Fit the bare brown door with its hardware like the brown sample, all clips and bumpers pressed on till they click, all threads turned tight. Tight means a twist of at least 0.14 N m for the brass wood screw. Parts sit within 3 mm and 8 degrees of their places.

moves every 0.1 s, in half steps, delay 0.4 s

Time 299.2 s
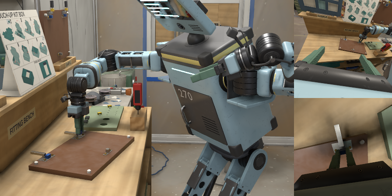C514 R424638651500600500534500594019e452567720 L536551526414540531534500594110e654556523

R498512499500502500500
R498514499
R501510498
R501510498
R500510500
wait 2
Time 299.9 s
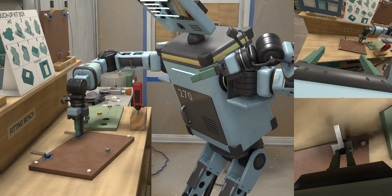C514 R423641651501600500534500594019e452568720 L536551526414540531534500594110e654556523

R500508500
R500514500
R500518500
R500524500
hold
hold
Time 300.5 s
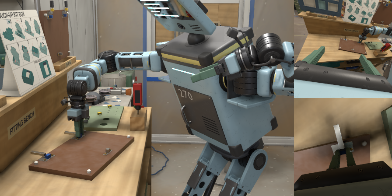C514 R423642650500600500534500594019e452569719 L536551526414540531534500594110e654556523

R502512501
R502502501
R502498501
R500498500500500500510
R500496500500500500506
hold
